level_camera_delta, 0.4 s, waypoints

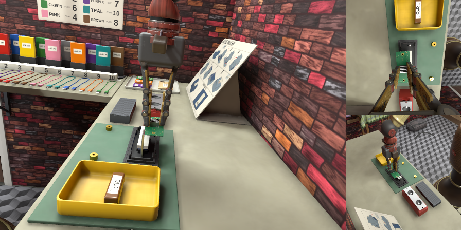R -17 196 509, 1 100 1, -100 1 -3, 21. Camera 286, 4 35 94, 99 -12 0

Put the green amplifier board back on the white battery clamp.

R480513499500500501489
